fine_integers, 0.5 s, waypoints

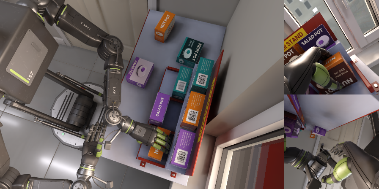R 394 -147 165, 14 82 56, -33 57 -75, 80, tips 15 -1 124, 21 93 125, 4 94 125, -12 95 122, -27 92 108. L 610 -131 102, 53 -12 -84, -84 4 -54, 86, tips 15 4 124, 21 -97 126, 4 -97 125, -13 -98 122, -28 -98 106. Base. Camera 634 -223 1030, -15 30 -94, 95 31 -6
39394,-14686,16524,-9385,2923,2459,7953,1475,-70,12442,2134,9349,12540,390,9416,12512,-1208,9468,12203,-2690,9194,10812,61021,-13127,10162,-18633,20121,-6690,8606,1483,366,12434,2088,-9740,12552,382,-9740,12527,-1266,-9784,12188,-2809,-9829,10550,0,0,0

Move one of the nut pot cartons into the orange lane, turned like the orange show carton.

39374,-14709,16532,-9391,2921,2458,7963,1486,-38,12446,2131,9369,12538,393,9449,12512,-1204,9487,12202,-2770,9531,10633,60693,-12922,9657,-20371,21924,-5519,6582,1498,-1097,12567,2099,-8970,12635,386,-9197,12527,-1263,-9041,12187,-2795,-9496,10721,-2,-6,-2
